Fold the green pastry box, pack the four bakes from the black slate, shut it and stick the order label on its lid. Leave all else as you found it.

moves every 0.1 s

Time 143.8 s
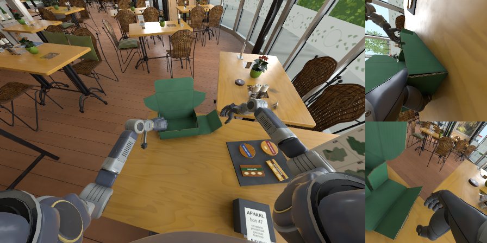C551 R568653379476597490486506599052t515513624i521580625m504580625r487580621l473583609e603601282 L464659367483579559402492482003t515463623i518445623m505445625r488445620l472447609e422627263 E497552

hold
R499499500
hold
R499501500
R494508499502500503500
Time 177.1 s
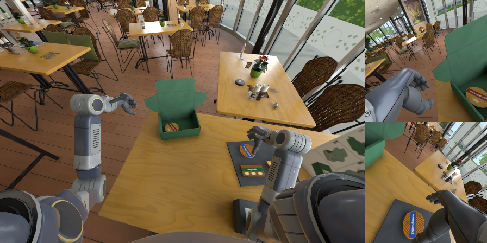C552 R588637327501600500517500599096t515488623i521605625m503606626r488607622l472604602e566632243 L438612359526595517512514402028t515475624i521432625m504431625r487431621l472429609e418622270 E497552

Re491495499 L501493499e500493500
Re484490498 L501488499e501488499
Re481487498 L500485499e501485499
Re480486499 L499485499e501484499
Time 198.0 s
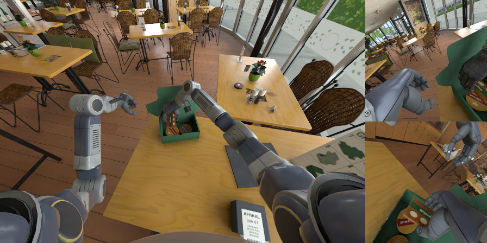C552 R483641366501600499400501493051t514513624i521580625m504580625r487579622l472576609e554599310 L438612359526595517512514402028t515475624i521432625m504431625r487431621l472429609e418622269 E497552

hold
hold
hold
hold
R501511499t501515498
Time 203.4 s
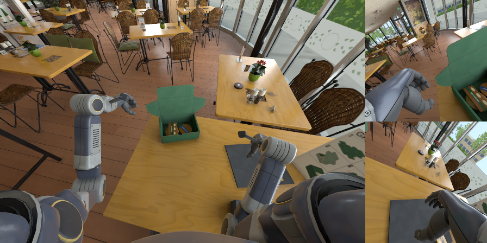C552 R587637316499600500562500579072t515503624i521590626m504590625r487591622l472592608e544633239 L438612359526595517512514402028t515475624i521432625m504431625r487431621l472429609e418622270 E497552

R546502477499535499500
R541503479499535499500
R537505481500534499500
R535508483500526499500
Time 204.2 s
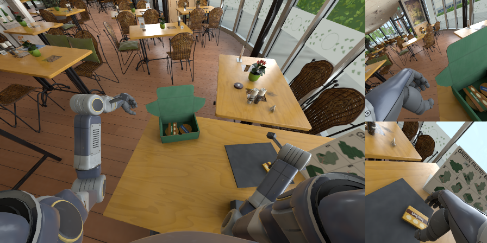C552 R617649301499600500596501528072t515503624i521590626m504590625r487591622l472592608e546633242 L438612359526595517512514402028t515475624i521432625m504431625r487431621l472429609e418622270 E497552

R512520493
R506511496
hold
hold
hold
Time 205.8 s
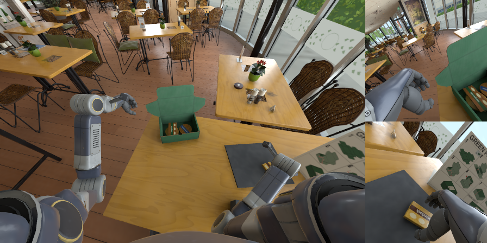C552 R619665300500600500596500528072t515503624i521590626m504590625r487591622l472592608e538632241 L438612359526595517512514402028t515475624i521432625m504431625r487431621l472429609e418622270 E497552

R500517499
R501509499
R500503500
hold
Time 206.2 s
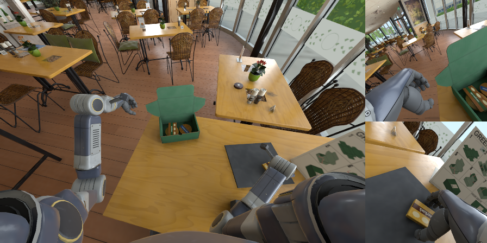C552 R619668300500600500596500528072t515503624i521590626m504590625r487591622l472592608e536632241 L438612359526595517512514402028t515475624i521432625m504431625r487431621l472429609e418622270 E497552

Rt500504500i500497500m500496500r500497500l500496501
Rt500505500i500496500m500495500r500496500l500495501
Ri500496500m500495500r500496500l500495501
Rt500504500i500496500m500495500r500496500l500499499
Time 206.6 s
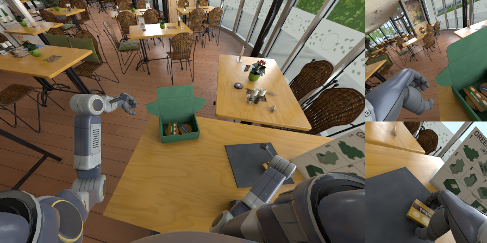C552 R619668300500600500596500528063t515508624i521586626m504585625r487587622l473583611e536632241 L438612359526595517512514402028t515475624i521432625m504431625r487431621l472429609e418622270 E497552

Rt500504500i500496500m500495500r500495500l499502499
Rt500504500i500496500m500495500r500495500l499503498
Rt500504500i500496500m500495500r500495500l499503498
Rt500504500i500495500m500495500r500495500l499503498
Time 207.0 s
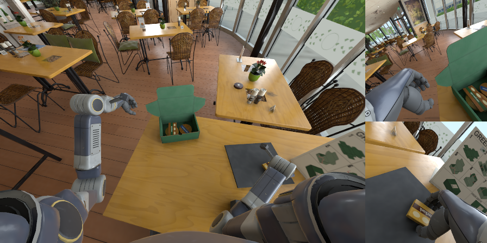C552 R619668300500600500596500528053t515513624i521581626m504579625r487581622l474582611e536632241 L438612359526595517512514402028t515475624i521432625m504431625r487431621l472429609e418622270 E497552

Rt500504500i500495500m500495500r500495500l499508498
Rt500504500i500495500m500495500r500495500
Rt500499500i500494500m501500500r500494500
Ri500494500r500494500
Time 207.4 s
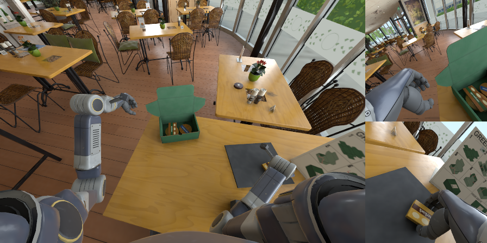C552 R619668300500600500596500528048t515512625i521575626m504576626r487575622l472590609e536632241 L438612359526595517512514402028t515475624i521432625m504431625r487431621l472429609e418622270 E497552

Rt500504499i500499499m500498499r500499500
Rt500513499i500498499m500496499r500499499
Rt501519498i500496499m500495499r500498499
Rt500516498i500493499r500498499
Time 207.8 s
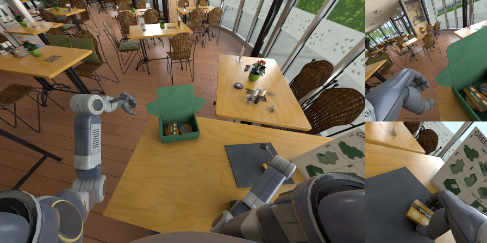C552 R619668300500600500596500528046t516515624i521576625m504575625r487575622l472590609e536632241 L438612359526595517512514402028t515475624i521432625m504431625r487431621l472429609e418622270 E497552

Ri500492499m500495499
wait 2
R500486499r501498500
R500471499
R501458499
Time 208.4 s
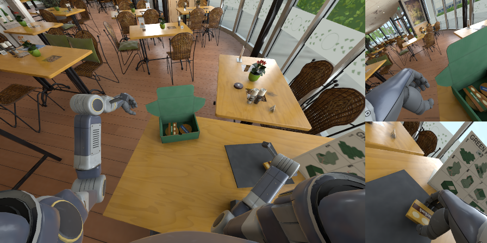C552 R619662300500600500596500528045t516515624i521576625m504575625r488575622l472590609e538632241 L438612359526595517512514402028t515475624i521432625m504431625r487431621l472429609e418622270 E497552

R499451499
R492451504
R485457510500498500500
R478470514499484500500
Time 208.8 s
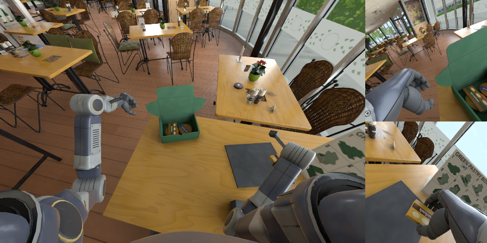C552 R616642303501600501596499529045t516515624i521575625m504575625r488575622l472590609e549634243 L438612359526595517512514402028t515475624i521432625m504431625r487431621l472429609e418622270 E497552

R473483517499469500500
R465492521500463500500
R458497526500463500500
R455499529500462501500
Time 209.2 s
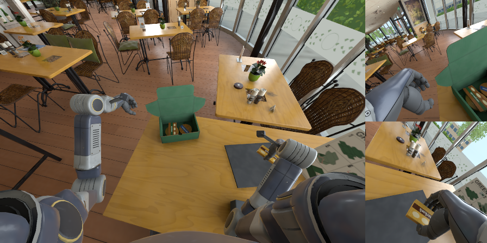C552 R603637311501600500573500568045t516515624i521575625m504575625r488575622l472590609e549634242 L438612359526595517512514402028t515475624i521432625m504431625r487431621l472429609e418622270 E497552

R454500529500462501500
R454500529500462500500
R454500530501462501500
R455500530501462501500t498515498e531499512
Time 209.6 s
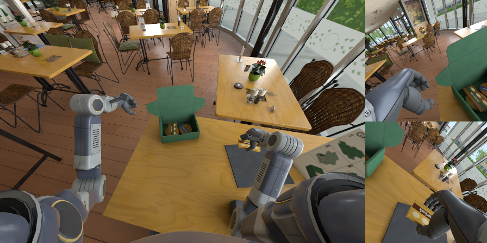C552 R580637326501600500516500599045t516515624i521575625m504575625r488575622l472590609e554634244 L438612359526595517512514402028t515475624i521432625m504431625r487431621l472429609e418622270 E497552

R455500529500462501500e539496517
R455500529500463501500e541492523
R454500530500462501500
R454500530500462500500
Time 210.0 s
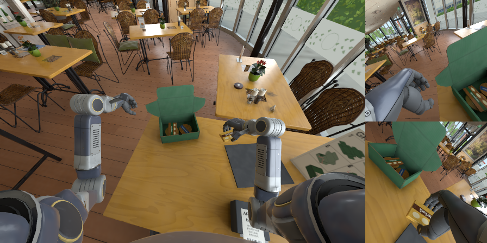C552 R559638339501600499458501591045t515515624i521575625m504575625r488575622l472590609e572630255 L438612359526595517512514402028t515475624i521432625m504431625r487431621l472429609e418622270 E497552

R454499530501462500500
R454499530501463501500
R454499530500463501500
R454499530500462501500t501515498r500498499
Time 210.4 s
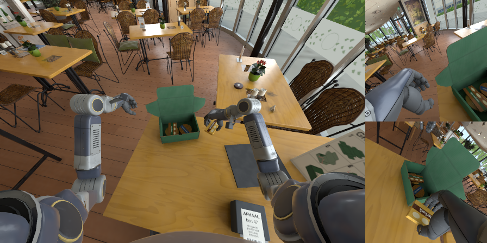C552 R538638352501600499415502552045t515515624i521575625m504575625r488575622l472590609e583620277 L438612359526595517512514402028t515475624i521432625m504431625r487431621l472429609e418622269 E497552

R455499529500463501500
R459500525500464501500
R463501522501467501500
R461503519501480501500
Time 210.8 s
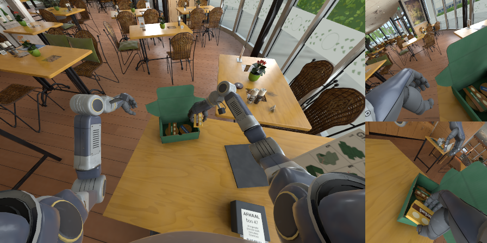C552 R522638363501600499400501505045t515515624i521575625m504575625r488575621l472590609e576605300 L438612359526595517512514402028t515475624i521432625m504431625r487431621l472429609e418622269 E497552

R458505515
R465506509
R476505505
R488502502
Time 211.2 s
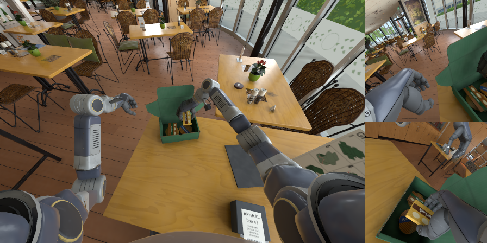C552 R505641369501600499400501493045t515515624i521575625m504575625r488575621l472590609e565600307 L438612359526595517512514402028t515475624i521432625m504431625r487431621l472429609e418622269 E497552

hold
hold
hold
hold
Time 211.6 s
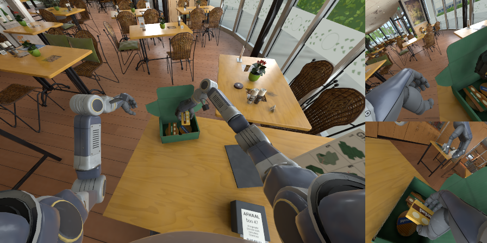C552 R504641369500600500400500494045t515515624i521575625m504575625r488575621l472590609e565600307 L438612359526595517512514402028t515475624i521432625m504431625r487431621l472429609e418622269 E497552

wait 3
R501499498
Ri499493499r500499500
hold
hold
R501511499500499500500e500500500
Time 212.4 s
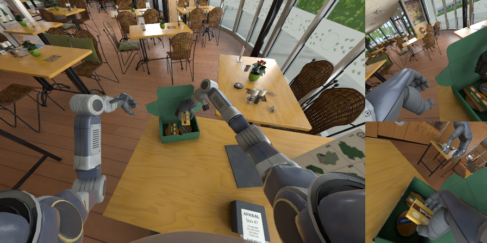C552 R504641369500600500400500494046t515515624i521575625m504575625r488575621l472590609e565600307 L438612359526595517512514402028t515475624i521432625m504431625r487431621l472429609e418622269 E497552

R501524498e498503498
R501531498e495507496
R500533499501499501500e493507496
R500533499
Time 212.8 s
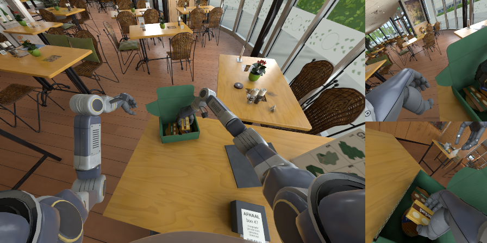C552 R504656369500600500400500492046t515515624i521575625m504575625r488575621l472590609e563603306 L438612359526595517512514402028t515475624i521432625m504431625r487431621l472429609e418622269 E497552

R500529499
R500523498
R501516498t500511498i500494499m500496499
R501508499t500504500i500498500m500499500r500499500
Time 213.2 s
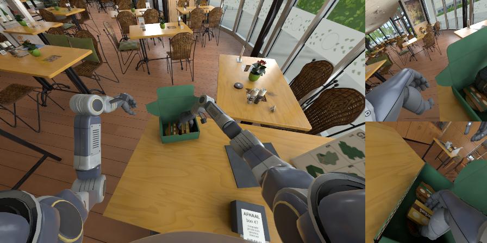C552 R504666369500600500400500492046t515515624i521575625m504575625r488575621l472590609e561605305 L438612359526595517512514402028t515475624i521432625m504431625r487431621l472429609e418622269 E497552

Rt500499500i500501500m500501500r500501500l500501500
Rt500498500i500502500m500502500r500503500l500502499
Rt500497500i500504500m500504500r500504500l500504499
Rt500496500i500504500m500504500r500505500l500505498
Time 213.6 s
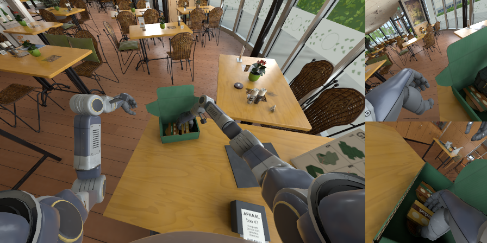C552 R504666369500600500400500492051t515512624i521578625m504578625r488578621l473591609e560605305 L438612359526595517512514402028t515475624i521432625m504431625r487431621l472429609e418622269 E497552

Rt500496500i500506500m500507500r500507500l499505498
Rt500498500m500505500l500501500
Rl500498501
Rl500495502
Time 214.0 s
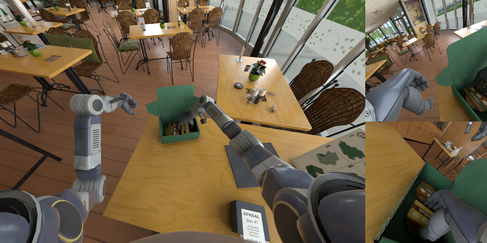C552 R504666369500600500400500492060t515509625i521584625m504584625r488585621l472593608e560605305 L438612359526595517512514402028t515475624i521432625m504431625r487431621l472429609e418622269 E497552

Rl500495502
hold
hold
R501487499500501500500 L503499499
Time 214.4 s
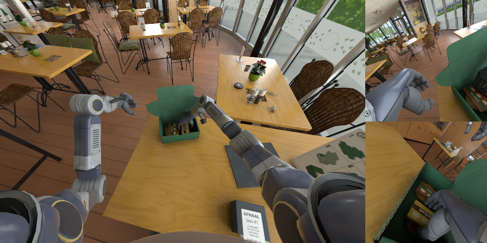C552 R504665369500600500400500492060t515509625i521584625m504584625r488585621l472589609e560605305 L438612359526595517512514402028t515475624i521432625m504431625r487431621l472429609e418622269 E497552

R501473499 L505499500
R500460499 L507498501
R501452498499500500500 L510497501499500500500
R504450494e513488506 L512497502499499500500
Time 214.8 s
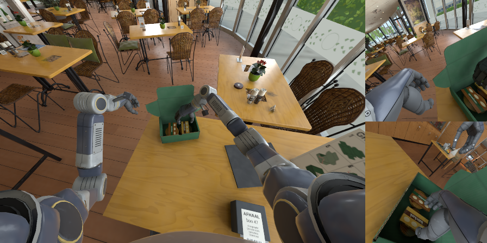C552 R504647369500600500400500493060t515509625i521584625m504584625r488585621l472589609e564603306 L441611360526595516512513402028t515475624i521432625m504431625r487431621l472429609e418621271 E497552

R507454490499502500500t500504500i500496500m500496500r500496500l500498500 L514498503499499500500
R511464493498511502500t500512500i500488500m500488500r500488500l500490500 L517497503
R515475499497520504500i500488500m500488500r500488500l500490500 L518497504499499500500
R518480503497527505500t500511500i500493500m500490500r500489500l500490499 L517498507498499500500
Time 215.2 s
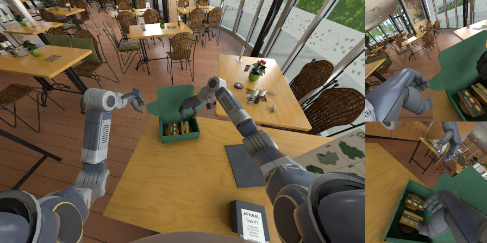C552 R509632367496600498401496515038t515519625i521572625m504573625r488573622l473579609e572603304 L449611362526595515513511402028t515475624i521432625m504431625r487431621l472429609e420620275 E497552

R520480506497531506500t500503500i500495500m500495500r500495500l500492500 L515499511
R523479507496533507500t500503500l500496500 L512500514
R524478507495534507500i500498500l500497500 L508502515
R524477507496534506500t500507498i500496499m500498499e512506488 L504502516
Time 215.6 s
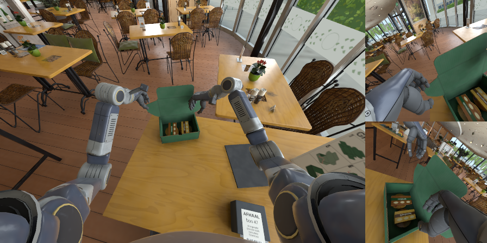C552 R519623370484599497422489562031t515523625i521569625m504569625r488570622l473572609e578609296 L453611369526596514513511401028t515475624i521432625m504431625r487431621l472429609e421617280 E497552

R523478507496533506500t500502500i500498500m500499500 L502503516
R522480507496533506500i500501500 L500503515
R520481508496533506500m500501500 L499503514
R516484510496531506500i500501500 L499502512
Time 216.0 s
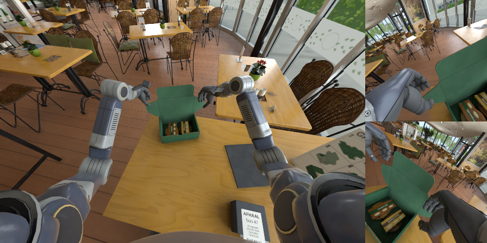C552 R528614375474597502463488592029t515525625i521569625m504569625r488570622l473572609e580611292 L453613376526596514513511401028t515475624i521432625m504431625r487431621l472429609e421615284 E497552

R512488514497527505500 L500502510
R504494527498516503500 L500502508
R496500538 L500501506
R493503534 L500501505
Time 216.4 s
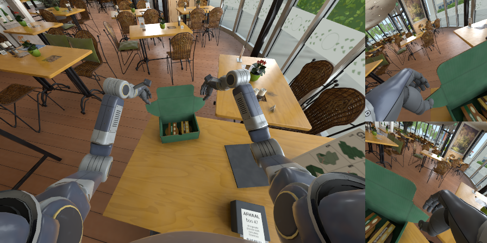C552 R529613388471596504483491598029t515525625i521569625m504569625r488570622l473572609e578607298 L453614380526596514513511401028t515475624i521432625m504431625r487431621l472429609e421613286 E497552

R494504522 L500500503
R496502510 L500499500
hold
hold
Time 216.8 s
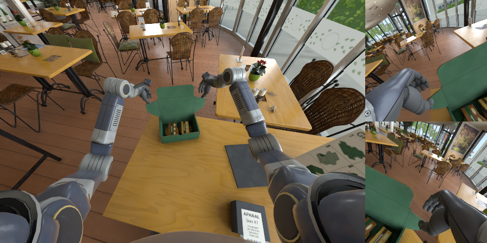C552 R528613392471596505483490598029t515525625i521569625m504569625r488570622l473572609e576604301 L453614380526596514513511402028t515475624i521432625m504431625r487431621l472429609e422613286 E497552

hold
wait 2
R500500499
R500500499
Re502497501
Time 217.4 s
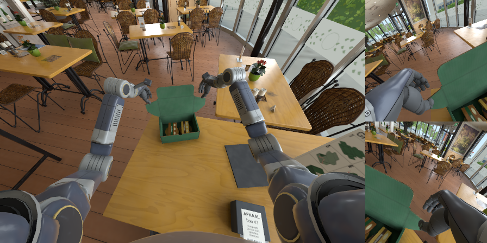C552 R528614392471596505483490598029t515525625i521569625m504569625r488570622l473572609e576604301 L453614380526596514514511402028t515475624i521432625m504431625r487431621l472429609e422613286 E497552

hold
hold
hold
R499509499 L499510500499499499500
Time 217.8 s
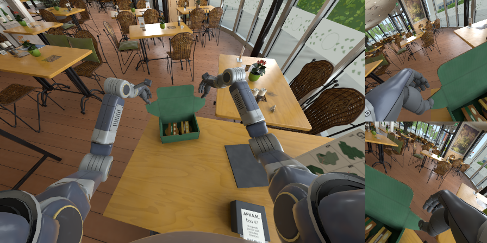C552 R528614393471596505483490598029t515525625i521569625m504569625r488570622l473572609e576604301 L453615380526596514514511402028t515475624i521432625m504431625r487431621l472429609e422613286 E497552

R498520499499500500500 L498520500498499499500
R498524498 L498524499498500500500
R499523499 L499524499e500506492
R500522498 L500521498
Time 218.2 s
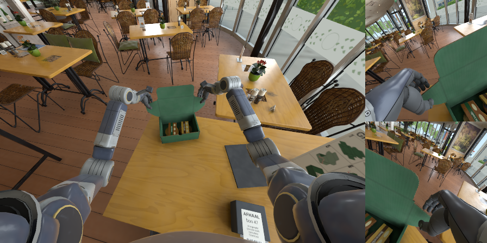C552 R527625392471596504483491598029t515525625i521569625m504569625r488570622l473572609e575608298 L453625380526596512514508401028t515475624i521432625m504431625r487431621l472429609e422616283 E497552

R500517498 L500517498
R500509499 L500510499
R500503499 L500503499
hold
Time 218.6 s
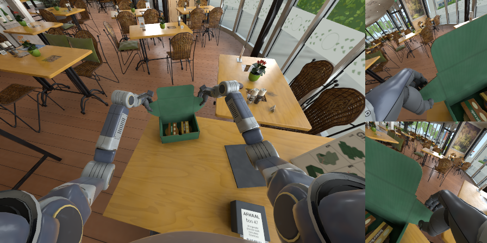C552 R527629392471596504483491598029t515525625i521569625m504569625r488570622l473572609e574610296 L453629380526596512514508401028t515475624i521432625m504431625r487431621l472429609e423618280 E497552

Rt500505500i500496500m500497500r500496500l500496500 Lt500496500i500503500m500504500r500504500l500504500
Rt500506500m500496500r500495500l500495500 Lt500495500m500505500r500505500l500505500
Rt500506500i500495500m500496500r500495500l500495500 Lt500495500i500504500m500505500l500505500
Rt500505500i500495500m500496500r500495500l500495500 Lt500496500i500504500m500505500r500505500l500505500
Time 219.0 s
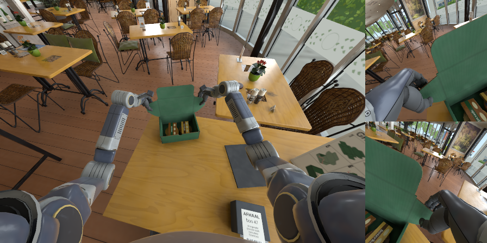C552 R527629392471596504483491598019t515531625i521564625m504565625r488565622l473567609e574610296 L453629380526596512514508401019t515470624i521435625m504436625r487436621l472434609e423618280 E497552

Rt500505500i500495500m500496500r500495500l500495500 Lt500496500m500505500r500505500l500505500
Rt500505500i500495500m500496500r500495500l500495500 Lt500496500i500504500m500505500r500505500l500505500
Rt500505500i500495500m500496500r500495500l500495500 Lt500496500i500504500m500505500r500505500l500505500
Rt500505500i500495500m500496500r500495500l500495500 Lt500496500i500504500m500505500r500505500l500505500
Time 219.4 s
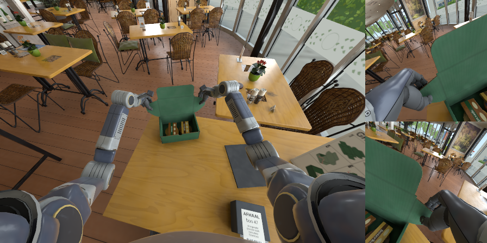C552 R527629392471596504483491598007t515537625i521557626m504560625r488558622l473560609e574610296 L453629380526596512514508401009t515465624i521440625m504443625r487442622l472441609e423618280 E497552

Rt500505500i500495500m500496500r500495500l500495500 Lt500495500i500504500m500505500r500505500l500505500
Rt500506500i500495500m500495500r500495500l500495500 Lt500495500i500504500m500505500r500505500l500505500
Rt500501499i500495499m500495500r500495500l500495500 Lt500495500i500504500m500504500r500505500
Ri500499499m500495500 Lt500500499i500504500m500501499
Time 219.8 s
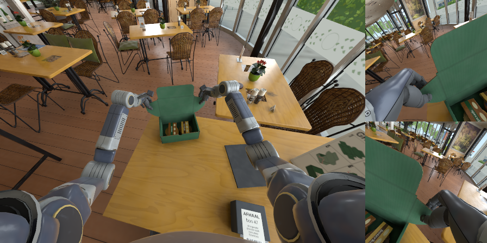C552 R527629392471596504483491598001t515538625i521554626m504554625r487553622l472554609e574610297 L453629380526596512514508401001t515462625i521445625m504447626r487448622l472446609e423618281 E497552

Rt500504499i500497499m501500500r500499499l500497500 Lt500500499i500504500m500500499r500501500
Rt502522492i499490496m500497498r500498499l500497500 Lt500496499i499501500m500502499r500501500l500503500
Rt504537482i499481492m501493496r501497498 Lt502479493i499507497m501506498r501502499l500504500
Rt506545472i498475487m501489494r501494497 Lt504464482i498515492m501510495r501505498
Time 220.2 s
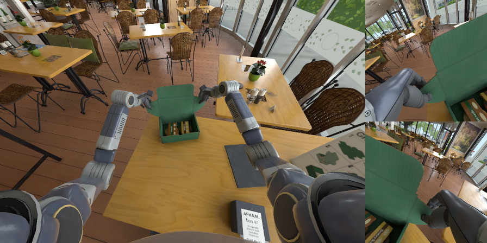C552 R527629392471596504482491598000t515542624i518554626m505554625r488553622l472551609e574610296 L453629380526596512514508401000t515460624i521446625m504447626r488448622l472449609e423618281 E497552

Ri499474487 Lt506456473i498522488m501514493r501507497
Rt506542474i500473486 Lt506458474i499523488m501514492
Rt505541474m499489493 Li500523488
hold
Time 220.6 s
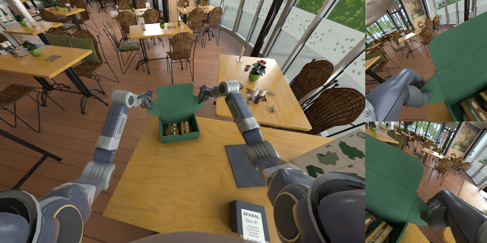C552 R527629392471596504483491598000t516543624i521554626m505553624r487552621l472550609e574610296 L453629380526596512514508401000t516458624i521446625m502448625r487450622l472450609e423618280 E497552

hold
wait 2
R500498498
R500497498
hold
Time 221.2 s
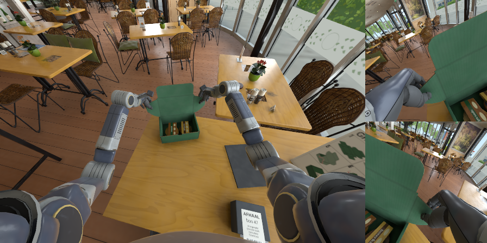C552 R527629392471596504483491598000t516543624i521554626m504553624r487552621l472550609e574610296 L453629380526596512514508401000t516458624i521446625m501448625r487450621l472450609e423618280 E497552

Lt505459474m504514492
hold
R500499498500502500500 L501499498500498499500
R501499493499512502500 L502499493500487497500t504460475
R501500488497523505500 L504499488499476494500
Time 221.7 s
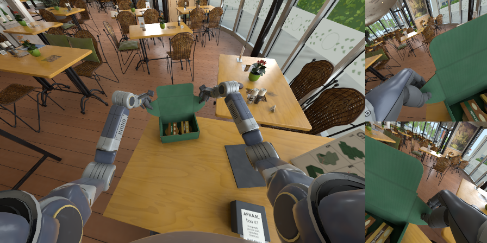C552 R527629392471596504486491599000t516543624i521554626m504553624r487552621l472550609e574611295 L453629380527595513518508402000t516458624i521446625m502448625r487450621l472450609e424619279 E497552

R500500484496530508500 L506499485499470491500
R498499484496533510500 L506500485499467489500
R496499485496534512500e486511492 L508500487499466488500
R494500486495535513500e486507496 L509500488499466487500
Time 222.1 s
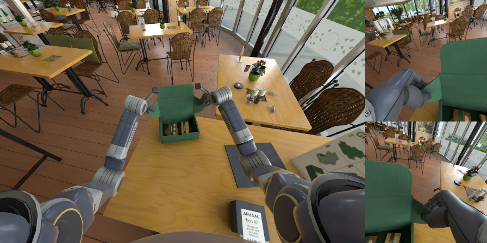C552 R527629386463592514532498595000t516542624i521554626m504553624r487552621l472550609e569618289 L455629375531592525560501420000t515458624i521446625m502449625r487450621l472450609e432623277 E497552

R492501486494534514500t504542474m501490495r501496498 L511500489500466485500
R490500487495533514500 L513500491500466484500
R488500488496534514500 L515500493500466485500e516495513
R486500490496534513500 L516500495500466486500t504458474r501503499
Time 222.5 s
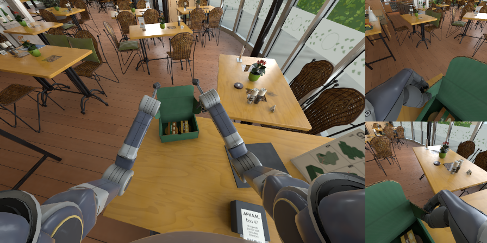C552 R522629381456584532577517561000t516541625i521553626m505553624r488552621l472550609e561620289 L461629371532584543592483466000t516460624i521447625m502448624r488451621l472450609e439623280 E497552

R486500492497530512500m499490496r500497499 L515500497501469487500
R487500494498524510500 L513499499501475489500
R491500496498514507500 L509499499501486493500
R495499498499505504500t506542474m502487494r501495498 L505499499501496495500
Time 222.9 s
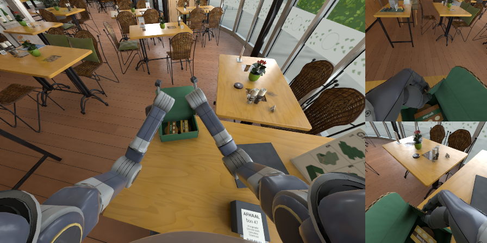C552 R519629379462581545592527529000t514541624i521553626m503556625r487555621l472550609e553618292 L465629370522581554596473501000t515460624i521446625m502447625r488450621l472450609e446620285 E497552

R497499499
hold
R498501498501498503500t505539477i497475487m499488494r501495498 L502500499503502497500t503461478i498521490m503515493r500504498
R499507494510495503500t503534482i497478489m499490495r501496499 L503507494512505500500t502466483i499517492m503514494r500503499
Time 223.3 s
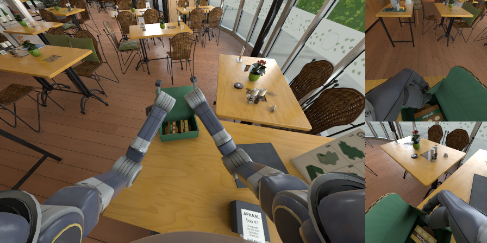C552 R518629379462581546592527529000t515541624i522554626m505555625r488555621l472550609e553618292 L465629370521581555596474501000t515460624i521446625m502447625r488450621l472450609e447620284 E497552

R500514489520491503500t503530485i498480490r500497499 L504514487522509504500t501470486i499515493m503513494r500502499
R501518482526488500500t502527487i498482491m501491496r500498499 L505519480528513508500t500473488i499514494m502511495
R501519479529486497500t502525489i498482492m500492497r500498500 L507522477530516512500t499475489i499513494r500501500
R500521480529487496500t502523490i500483493m500493497r500499500 L508524480529514513500t498477491i498512495
